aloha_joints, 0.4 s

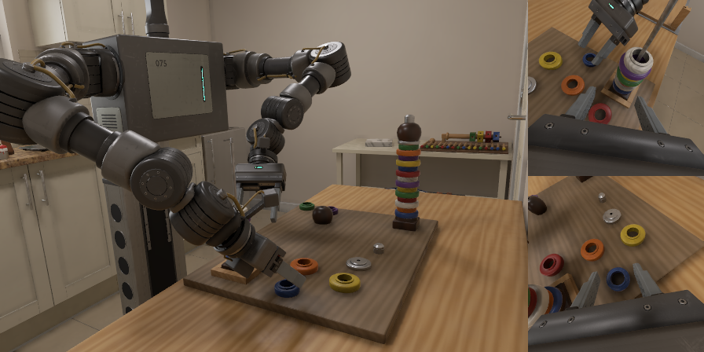R joints 81 43 -113 82 -20 20 -115, 613 -207 57, 21 68 -70, 95 -30 0, 60. L joints 92 4 -119 108 -20 -31 -67, 478 -123 116, 32 -64 -70, -90 -44 0, 70. Torso joints 731. Camera 989 -715 379, -61 76 -22, 78 62 -5
[1.601, 0.077, -2.081, 1.879, -0.350, -0.544, -1.171, 0.64, 1.416, 0.744, -1.976, 1.437, -0.346, 0.356, -2.016, 0.54, 0.731]

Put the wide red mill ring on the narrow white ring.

[1.492, 0.130, -2.171, 1.816, -0.197, -0.545, -1.335, 0.64, 1.416, 0.744, -1.976, 1.436, -0.346, 0.358, -2.016, 0.54, 0.730]
